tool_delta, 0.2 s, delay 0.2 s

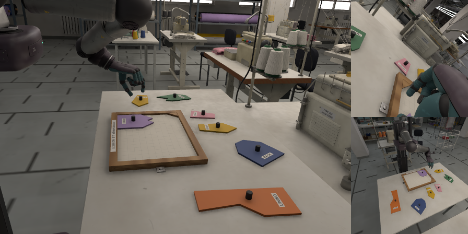R -137 331 982, 32 95 -6, 94 -31 12, 19, tips 15 23 125, 15 71 125, 6 44 74, -10 40 66, -22 39 59. Base. Camera 427, 2 40 91, 100 -4 0

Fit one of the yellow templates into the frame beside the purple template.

R580508497508536508501t500500500i501500500m500500500r500500500l500500500 B500500500
